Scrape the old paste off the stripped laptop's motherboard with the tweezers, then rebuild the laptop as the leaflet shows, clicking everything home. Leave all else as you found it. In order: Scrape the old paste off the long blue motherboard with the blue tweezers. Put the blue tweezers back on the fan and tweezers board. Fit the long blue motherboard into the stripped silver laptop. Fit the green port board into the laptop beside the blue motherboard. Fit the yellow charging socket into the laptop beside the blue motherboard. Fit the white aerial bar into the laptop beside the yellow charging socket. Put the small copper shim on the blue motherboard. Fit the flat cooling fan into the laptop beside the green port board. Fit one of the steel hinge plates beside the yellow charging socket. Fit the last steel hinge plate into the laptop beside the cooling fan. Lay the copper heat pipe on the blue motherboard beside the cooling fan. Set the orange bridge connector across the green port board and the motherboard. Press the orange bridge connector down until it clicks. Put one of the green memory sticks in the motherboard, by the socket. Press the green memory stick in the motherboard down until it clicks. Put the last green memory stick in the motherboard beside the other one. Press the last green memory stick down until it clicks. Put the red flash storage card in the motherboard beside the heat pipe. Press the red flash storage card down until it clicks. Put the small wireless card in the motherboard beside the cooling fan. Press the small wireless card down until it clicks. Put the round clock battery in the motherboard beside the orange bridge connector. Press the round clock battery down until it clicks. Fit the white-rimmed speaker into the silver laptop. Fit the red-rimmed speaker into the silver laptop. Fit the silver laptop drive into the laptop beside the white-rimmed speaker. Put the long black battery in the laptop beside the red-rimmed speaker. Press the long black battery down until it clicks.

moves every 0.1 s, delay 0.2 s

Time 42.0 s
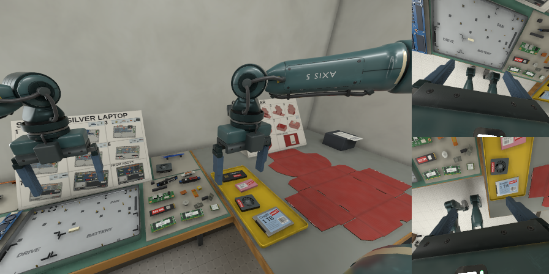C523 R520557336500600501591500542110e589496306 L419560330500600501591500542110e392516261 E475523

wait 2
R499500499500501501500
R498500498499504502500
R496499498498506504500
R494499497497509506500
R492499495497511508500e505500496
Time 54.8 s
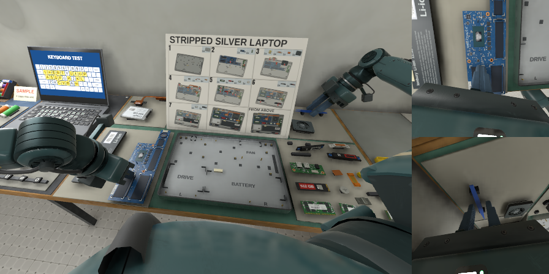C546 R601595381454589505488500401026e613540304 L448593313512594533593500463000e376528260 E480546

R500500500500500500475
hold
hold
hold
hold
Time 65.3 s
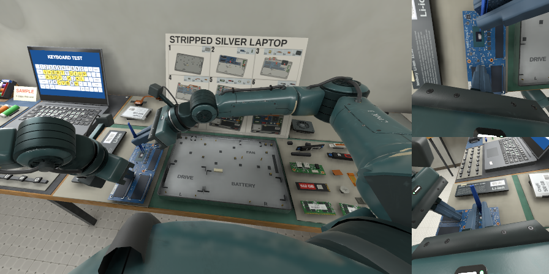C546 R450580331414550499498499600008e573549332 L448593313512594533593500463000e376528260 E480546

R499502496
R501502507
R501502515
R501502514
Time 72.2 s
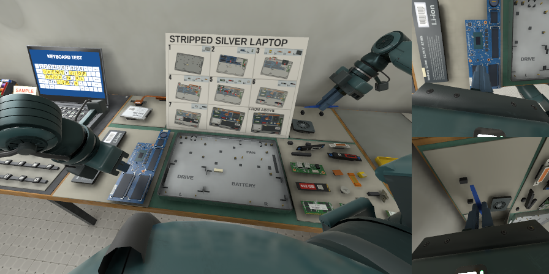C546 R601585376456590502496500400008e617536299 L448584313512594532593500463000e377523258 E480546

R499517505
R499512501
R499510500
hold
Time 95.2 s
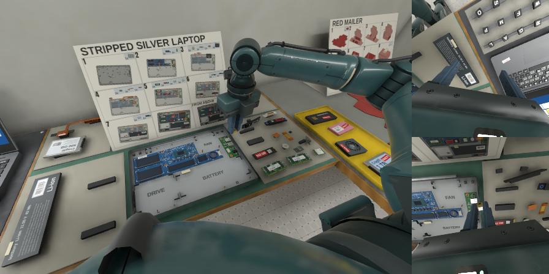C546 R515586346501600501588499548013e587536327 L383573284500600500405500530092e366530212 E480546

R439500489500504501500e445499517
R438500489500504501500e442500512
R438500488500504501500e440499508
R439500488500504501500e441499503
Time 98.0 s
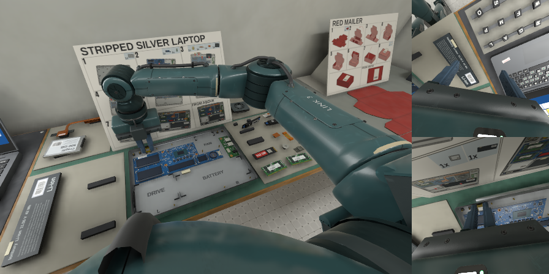C546 R455595336500600501594500534013e530539333 L383573284500600500405500530092e366530212 E480546

hold
R500500500500500500510
R500500500500500500504
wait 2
R500498500
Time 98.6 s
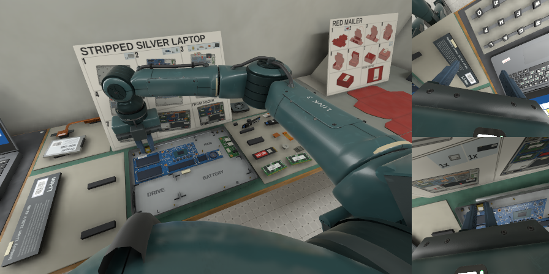C546 R455595336500600501594500534017e530539333 L383573284500600500405500530092e366530212 E480546

R500489500
R504480502500500500526
R521480509
R540485516500499500500
R552492522
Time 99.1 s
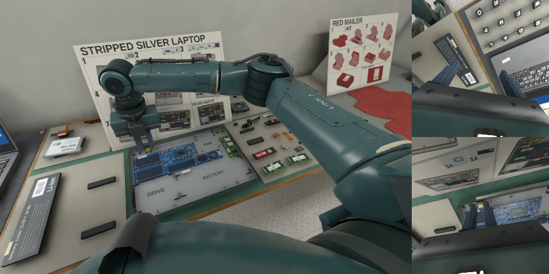C546 R455591336500600501594500534018e530537334 L383573284500600500405500530092e366530212 E480546

R557497524500499499500e554498505
R558500524500499499500e554498500
R558500524500499500500e552498496
R558501524499499500500e551501493
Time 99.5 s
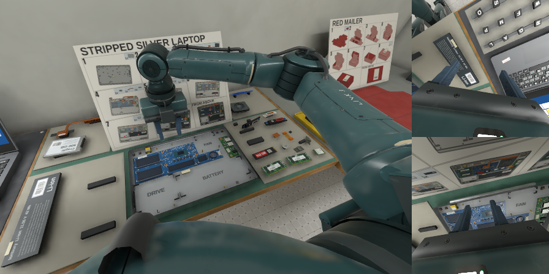C546 R476587344500600501593499536043e550536336 L383574284500600500405500530092e366530212 E480546

R558500524e548500489
R558500524500499499500
R558500525500498499500
R558501525
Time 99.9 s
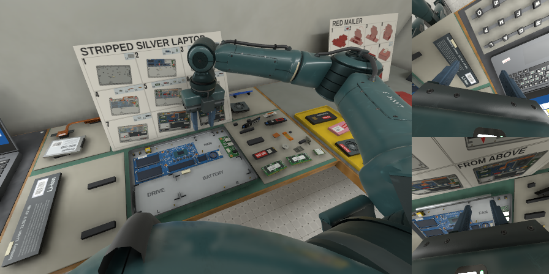C546 R501587354500600500593500537043e573536333 L383574284500600500405500530092e366530212 E480546

R558500525500499500500
R558500524
R558500524500499500500e528497483
R555500524e523497484
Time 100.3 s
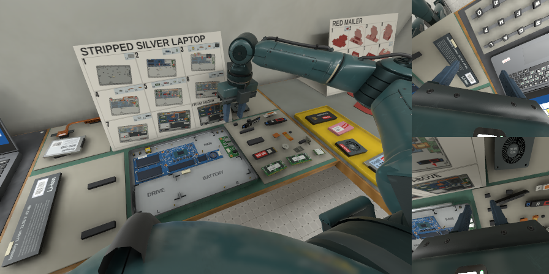C546 R526587365500600500592500539043e590537326 L383574284500600500405500530092e366530212 E480546

R552500522501499499500e517498487
R544500519501499499500
R535500515
R524502510
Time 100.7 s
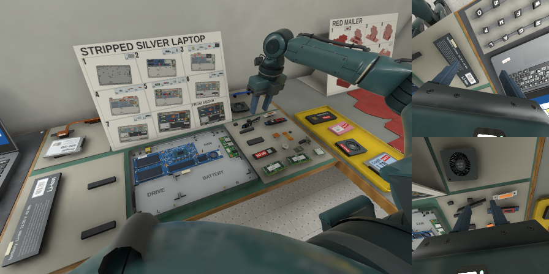C546 R550587374501600500592499540043e600536319 L383574284500600500405500530092e366530212 E480546

R515503506
R507502503
hold
hold
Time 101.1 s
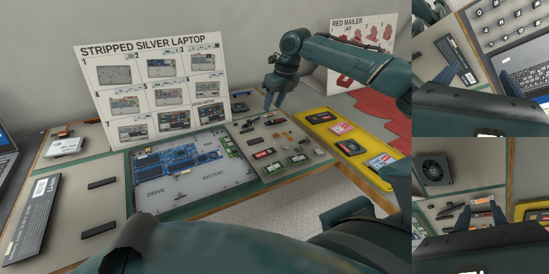C546 R561588379501600500591499541043e603536316 L383574284500600500405500530092e366530212 E480546

R499500500
hold
hold
hold
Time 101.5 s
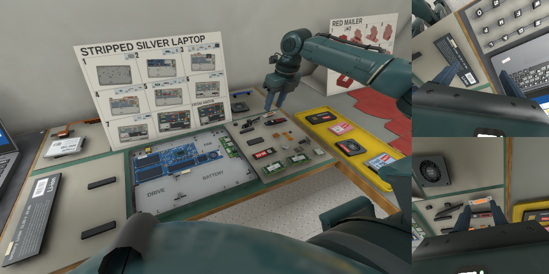C546 R562588379501600500591499541043e603537316 L383574284500600500405500530092e366530212 E480546

R500508500500499500500
R499516500
R499517500
R499512501
R500507500
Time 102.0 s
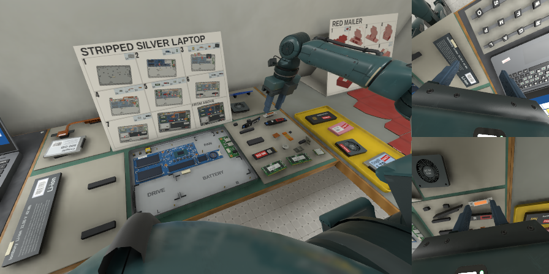C546 R562591379501600500591499541043e603538316 L383574284500600500405500530092e366530212 E480546

hold
hold
R500500500500500500481
hold
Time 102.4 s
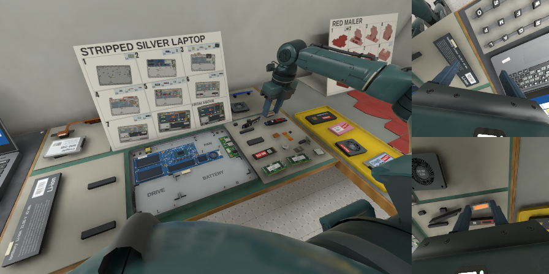C546 R562595379501600500591499542043e603539316 L383574284500600500405500530092e366530212 E480546

hold
hold
R500498500
R500490500
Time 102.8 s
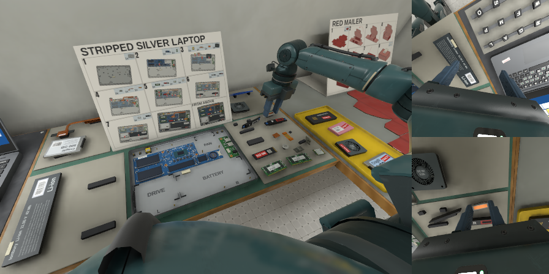C546 R562595379501600500591499541035e603539316 L383574284500600500405500530092e366530212 E480546

R497482499
R483479493
R467483486e493493507
R454490480499501500500e488495511
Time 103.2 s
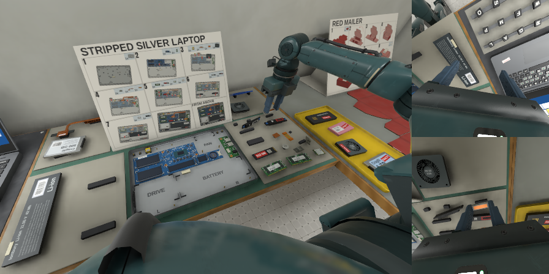C546 R561590379501600500591499541035e603538317 L383574284500600500405500530092e366530212 E480546

R448496477e484499513
R445500476500501500500e480501515
R445500476500501500500e476500517
R445500476500502501500e473499517
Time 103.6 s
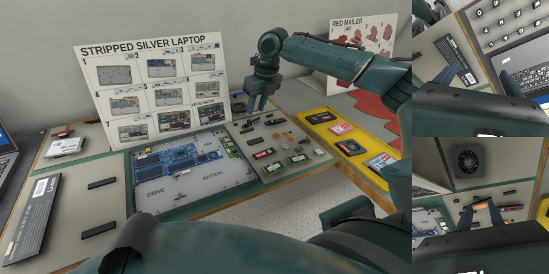C546 R540586371501600500591499540035e598536320 L383574284500600500405500530092e366530212 E480546

R445500477e469500517
R445500477e465500518
R445500477499501500500e462500517
R445500476e459499515
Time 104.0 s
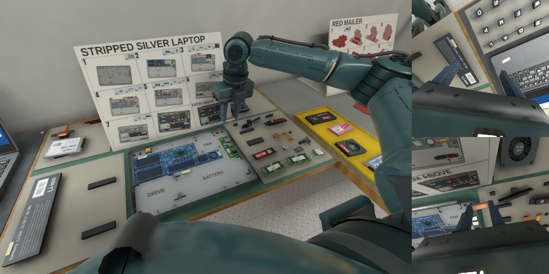C546 R517586361501600501592499539035e586536328 L383574284500600500405500530092e366530212 E480546

R446500477500501500500e456500512
R446500477501501501500e454500510
R446500477500502501500e454498506
R448500478
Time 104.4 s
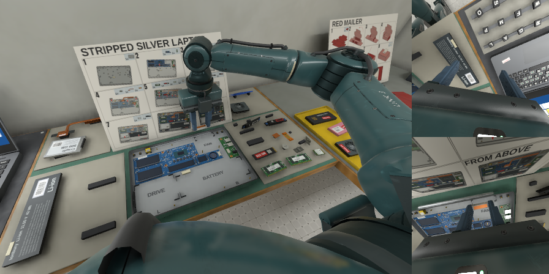C546 R493586351501600500593499537035e568536334 L383574284500600500405500530092e366530212 E480546

R452502480500501500500
R463507484
R475514489
R487516495
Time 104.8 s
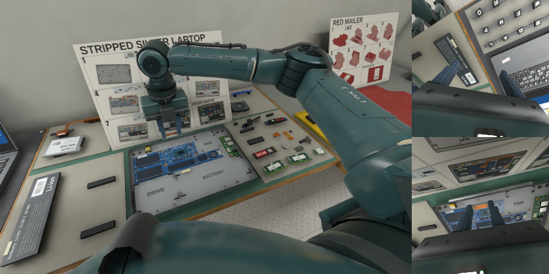C546 R471586342501600500594499535035e548534336 L383573284500600500405500530092e366530212 E480546

R496513498
R500507500
hold
hold
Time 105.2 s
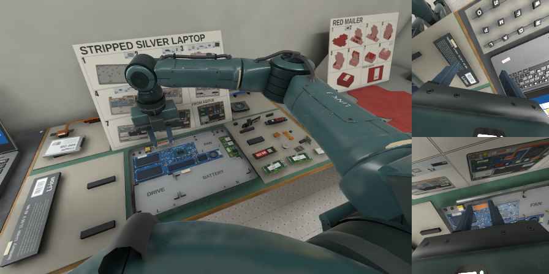C546 R466591340500600500594499535035e541538336 L383573284500600500405500530092e366530212 E480546

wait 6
R500501500
R499503500500501500500
R500505500
R500506500
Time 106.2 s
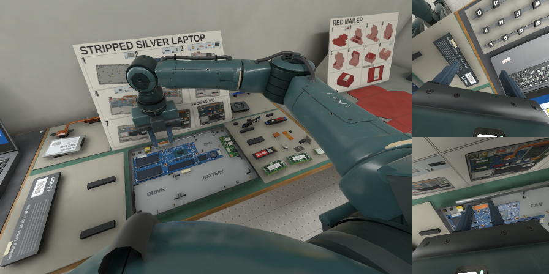C546 R467592340500600501594499535035e542538336 L383573284500600500405500530092e366530212 E480546

R500505500
R500504500
R500503500
hold
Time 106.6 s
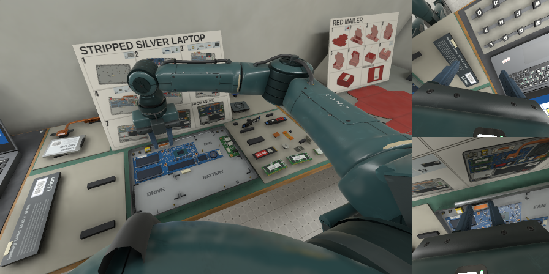C546 R467594340500600500594499534035e541539336 L383573284500600500405500530092e366530212 E480546

hold
R500501500
R500500500500500500510
R500500500500500500504
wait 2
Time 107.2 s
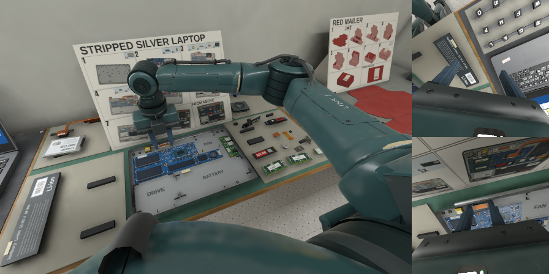C546 R467594340501600501594499534040e541539336 L383573284500600500405500530092e366530212 E480546

R500498500
R500490500
R504482501500500500490
R520481503500499500500e520487503
R538485505500498500500
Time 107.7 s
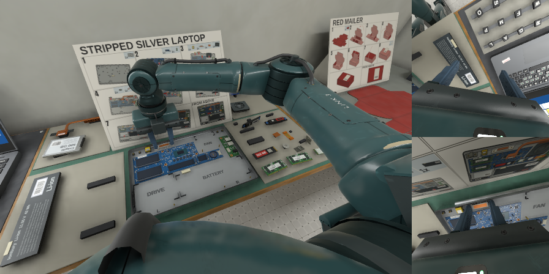C546 R467593340500600501594499535039e542539336 L383573284500600500405500530092e366530212 E480546

R551492507500497500500
R557498507500497500500
R559500508500497500500
R559500508499496499500
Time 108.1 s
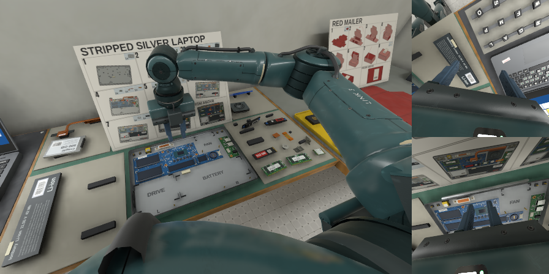C546 R481587342500600501593500537029e555536336 L383574284500600500405500530092e366530212 E480546

R559500508499496499500e553499484
R559500508500497500500e553497479
R558500508500497500500
R558500508500497499500
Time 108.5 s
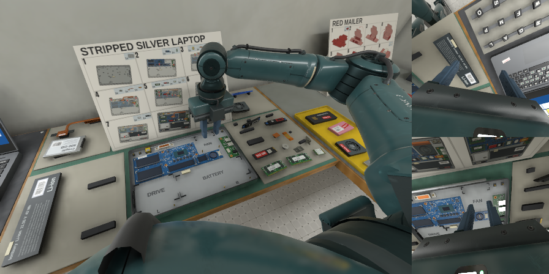C546 R506587345500600500591499542029e580536331 L383574284500600500405500530092e366530212 E480546

R558501508500497499500
R558500508500497500500
R556500508500497500500
R552500507500497499500
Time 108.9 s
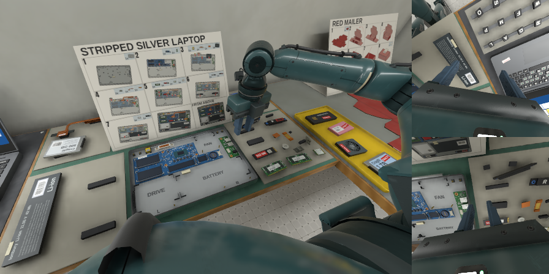C546 R531587348500600501589499546029e600537318 L383574284500600500405500530092e366530212 E480546

R543500506500498499500
R534501505
R521504503500499500500
R510507502
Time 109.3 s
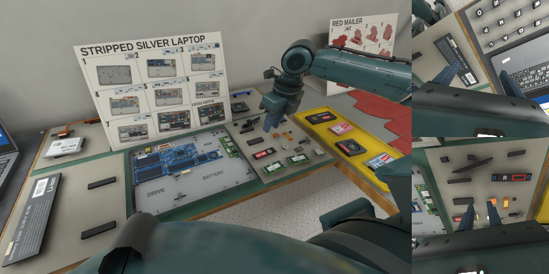C546 R553587351501600500587499549029e613537305 L383574284500600500405500530092e366530212 E480546

R503506501
hold
hold
hold
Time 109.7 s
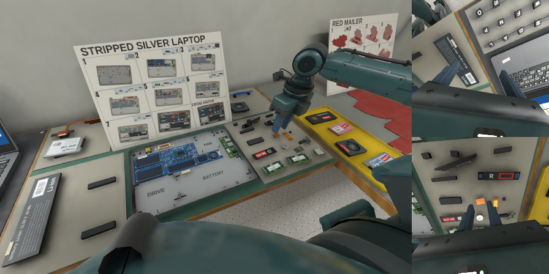C546 R559589352501600500586499550029e616537302 L383574284500600500405500530092e366530212 E480546

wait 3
R500508500
R500516500
R500517500
R500512500500500499500
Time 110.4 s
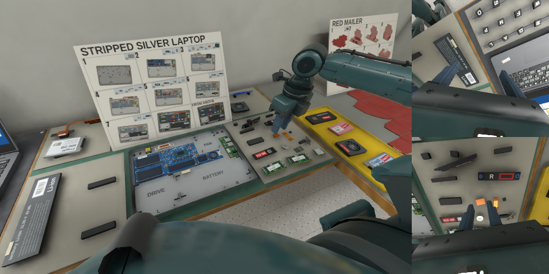C546 R559590352501600500586499550029e615537302 L383574284500600500405500530092e366530212 E480546

R500507499
hold
hold
R500500501500500500481
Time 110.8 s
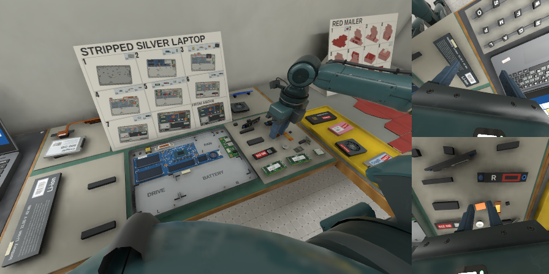C546 R559596351502600500586499550029e615538302 L383574284500600500405500530092e366530212 E480546

hold
hold
hold
R500498500
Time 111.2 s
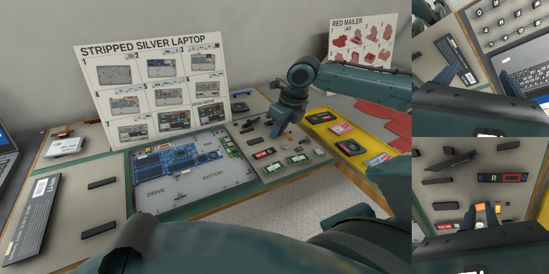C546 R559596352502600500586499550022e615538302 L383574284500600500405500530092e366530212 E480546

R500490500
R496481499
R481479495500501500500
R463482491500502500500e485494520 Le500501500
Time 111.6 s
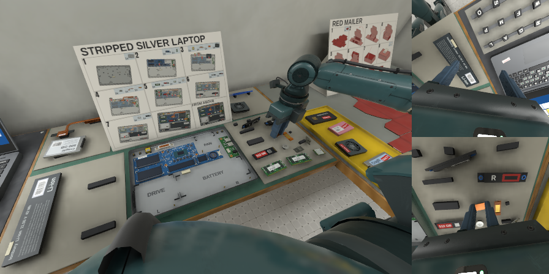C546 R559594352501600500586499550021e615538302 L383574284500600500405500530092e366530212 E480546

R450490487499503500500
R444496486499503500500
R441500485500504501500
R440501485500504501500
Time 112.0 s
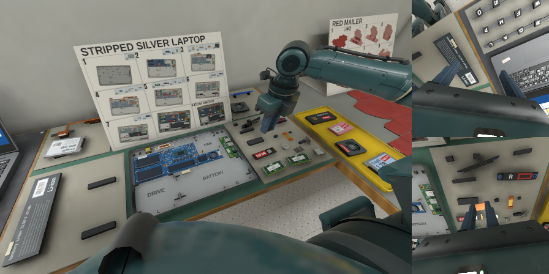C546 R542587348502600500588499547021e606536314 L383574284500600500405500530092e366530212 E480546

R440501485500504501500e455498533
R440500486500504500500
R440499486500504500500
R441500486500504501500
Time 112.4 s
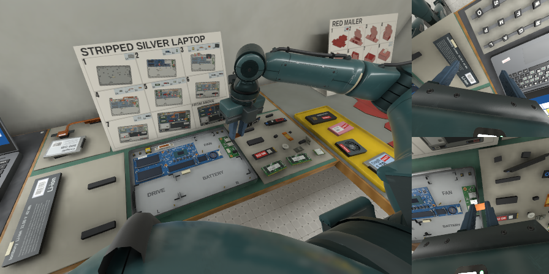C546 R520587342501600500590499543021e592537324 L383574284500600500405500530092e366530212 E480546

R443500486500503501500
R447501487500503501500e449498512
R457506490501503501500
R469511493501502501500
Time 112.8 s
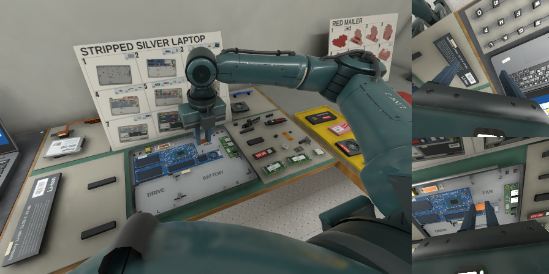C546 R494587336501600500593499538021e569537334 L383574284500600500405500530092e366530212 E480546

R484514496 L500500500
R495512499
R500508500
hold
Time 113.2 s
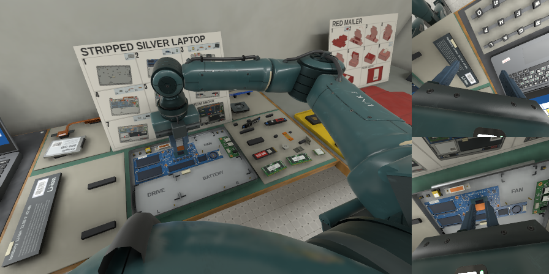C546 R480591333500600501594499535021e555538336 L383574284500600500405500530092e366530212 E480546

hold
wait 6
R500501500
R500503500
R500506500
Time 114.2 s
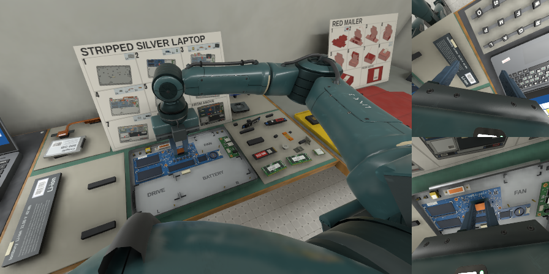C546 R480593333500600501594500535021e555539336 L383574284500600500405500530092e366530212 E480546

R500508500
hold
hold
hold
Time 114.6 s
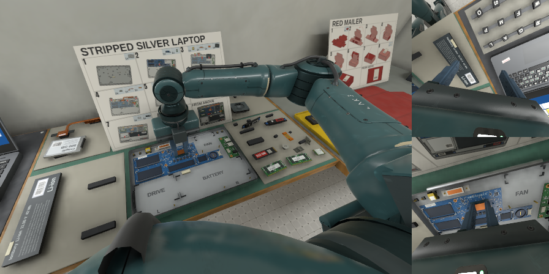C546 R480595333500600501594500535021e555540336 L383574284500600500405500530092e366530212 E480546

hold
R500500500500500499510
R500499500500500499504
hold
hold
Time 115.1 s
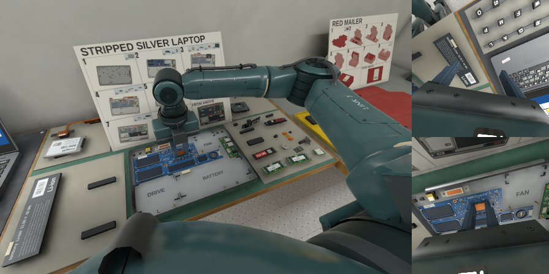C546 R480596333501600501594499535025e555540336 L383574284500600500405500530092e366530212 E480546

R500498500
R500489500
R504480502500498500538
R520480512500489500500
